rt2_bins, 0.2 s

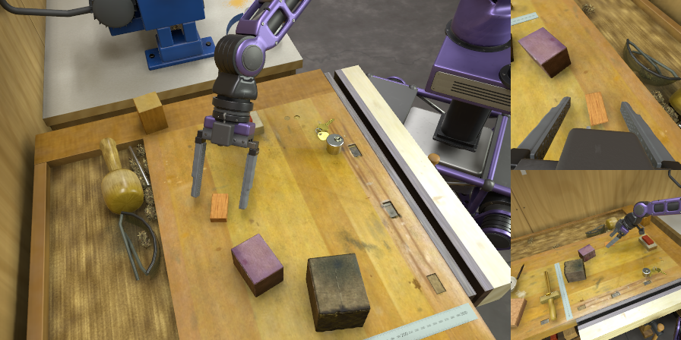R 334 699 39, -11 62 -78, 99 17 0, 80. Camera 44 1041 649, 33 -54 -78, -88 -47 -5

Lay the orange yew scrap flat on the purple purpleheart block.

0 126 129 129 126 128 100 0
